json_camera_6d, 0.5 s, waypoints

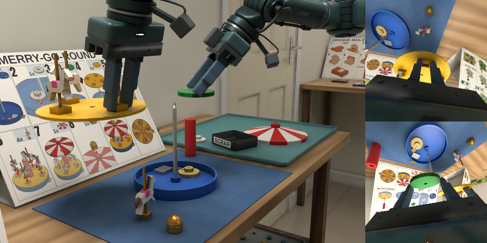R 28 -69 762, -62 78 8, 13 21 -97, 68. L -98 -33 587, -18 91 36, -61 18 -77, 22. Base. Camera 293, -1 -98 -22
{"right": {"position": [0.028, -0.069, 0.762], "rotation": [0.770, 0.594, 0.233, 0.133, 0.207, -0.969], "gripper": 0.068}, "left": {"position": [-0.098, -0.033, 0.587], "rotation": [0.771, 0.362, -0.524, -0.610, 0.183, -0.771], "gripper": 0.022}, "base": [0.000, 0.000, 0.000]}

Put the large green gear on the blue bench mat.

{"right": {"position": [0.096, 0.010, 0.822], "rotation": [0.775, 0.586, 0.237, 0.133, 0.215, -0.968], "gripper": 0.058}, "left": {"position": [-0.098, -0.034, 0.587], "rotation": [0.776, 0.356, -0.521, -0.604, 0.183, -0.776], "gripper": 0.000}, "base": [-0.001, -0.001, 0.000]}
